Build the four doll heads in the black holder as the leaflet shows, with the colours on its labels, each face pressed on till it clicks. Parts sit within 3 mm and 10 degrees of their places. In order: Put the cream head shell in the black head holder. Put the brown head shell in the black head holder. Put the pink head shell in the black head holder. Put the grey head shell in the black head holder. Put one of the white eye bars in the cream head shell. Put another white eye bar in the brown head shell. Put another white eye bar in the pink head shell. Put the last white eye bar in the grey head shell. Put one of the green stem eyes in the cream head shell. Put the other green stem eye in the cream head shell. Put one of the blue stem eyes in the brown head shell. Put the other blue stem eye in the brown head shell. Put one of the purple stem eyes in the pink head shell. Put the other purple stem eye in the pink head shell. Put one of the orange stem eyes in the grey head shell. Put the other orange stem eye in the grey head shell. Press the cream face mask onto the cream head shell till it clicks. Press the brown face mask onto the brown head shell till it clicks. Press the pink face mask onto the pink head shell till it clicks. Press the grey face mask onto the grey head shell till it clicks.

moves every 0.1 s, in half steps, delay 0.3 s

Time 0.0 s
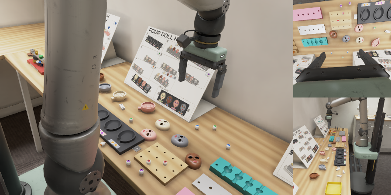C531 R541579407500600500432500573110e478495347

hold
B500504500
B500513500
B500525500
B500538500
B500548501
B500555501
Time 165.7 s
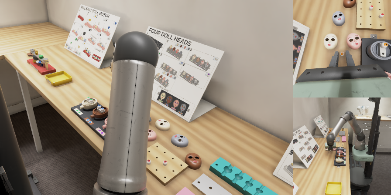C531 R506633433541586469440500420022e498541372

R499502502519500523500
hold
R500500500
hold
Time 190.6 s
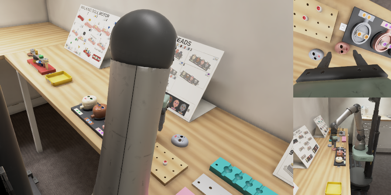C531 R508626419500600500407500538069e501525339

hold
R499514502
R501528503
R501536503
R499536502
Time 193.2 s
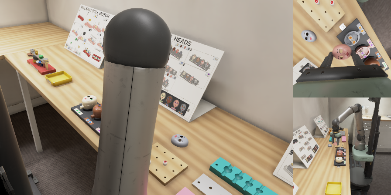C531 R496615422501600500402501479058e498525337

R440514515502464501500
R459520510502482501500
R480520502500494500500
R495514501
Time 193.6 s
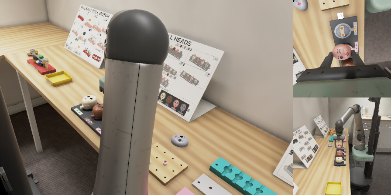C531 R479616426500600500424500435058e498526343

hold
R500502500
hold
hold
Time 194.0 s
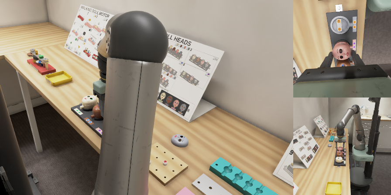C531 R474619427500600500427500431058e498527346

hold
R500512500
R500524500
R500526500
R498520499
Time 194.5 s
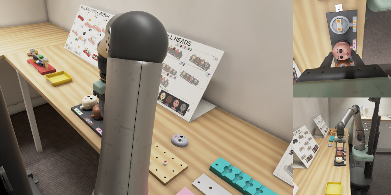C531 R474619427500600500427500431058e498527346

R498514499
R500510500
R502510501
R500510500
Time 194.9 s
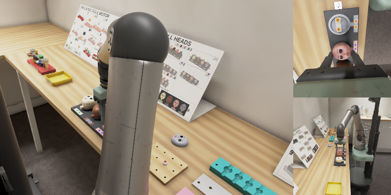C531 R474625427500600500427500432058e498528348

R500514500
R500516500
R502518501
hold
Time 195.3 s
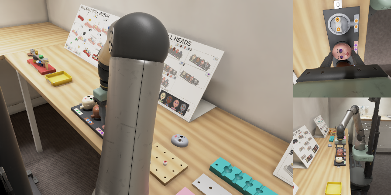C531 R474626427500600500427500432058e499529349

hold
R500506500
R500498500
R500492500
R500488500
hold
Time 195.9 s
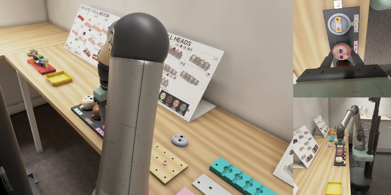C531 R474626427500600500427500432058e499529349

hold
hold
hold
hold
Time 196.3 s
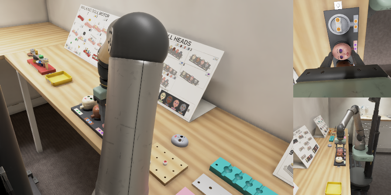C531 R474624427500600500427500432058e498528348

R500506500
R500512500
R500510500
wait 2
R500502500500500500511
hold
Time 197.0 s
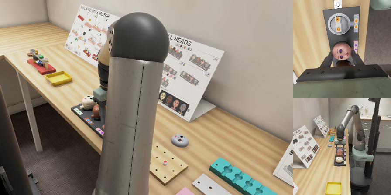C531 R474626427500600500427500432058e499529349

hold
hold
R500488500
R500470500
R516450496500496500500
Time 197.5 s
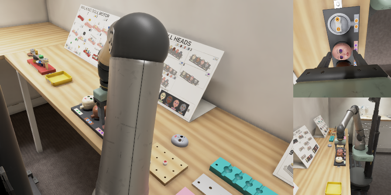C531 R474626427500600500427500432069e499529349

R544434489500492500500
R576442483500488500500
R602466475500482500500
R618488471500478500500
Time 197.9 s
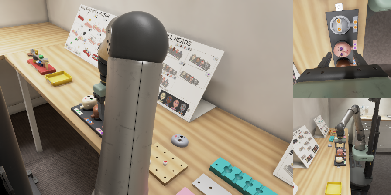C531 R476620427500600500428500431069e498527346

R624496470500476500500
R625502471498474499500
R623504472498474499500
R615514472500478500500
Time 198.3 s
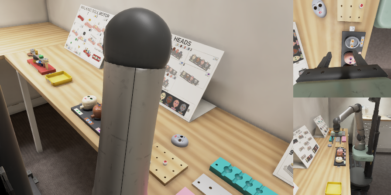C531 R497611422500600501438500422069e499524335

R604530475500482500500
R577546481500486500500
R544556489499490497500
R519550495499494497500
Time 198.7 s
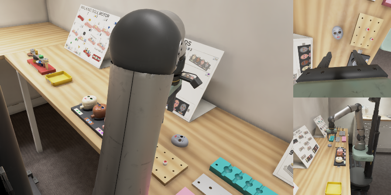C531 R524612415500600500453500412069e502524332

R505538499
R500522500
hold
R500500500
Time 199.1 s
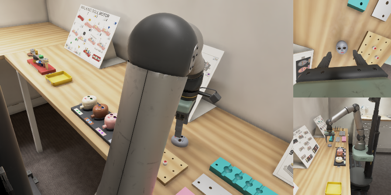C531 R536623412500600500461500408069e508526335

hold
hold
hold
R500500500500500500490
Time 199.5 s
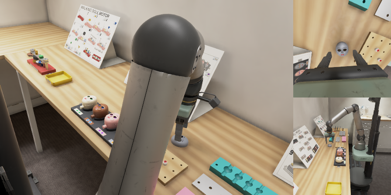C531 R536626412500600500461500408069e509526336

hold
hold
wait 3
R500508500
R500520500
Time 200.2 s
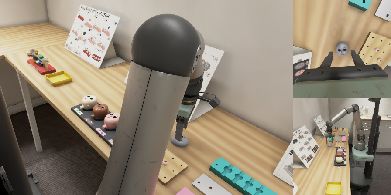C531 R536626412500600500461500408059e509526336

R499532502
R499538502
R500534500
R500522500e514506504
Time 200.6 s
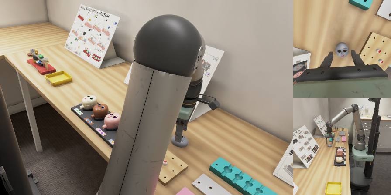C531 R536629412500600500461500408059e510526337

R500512500
hold
hold
hold
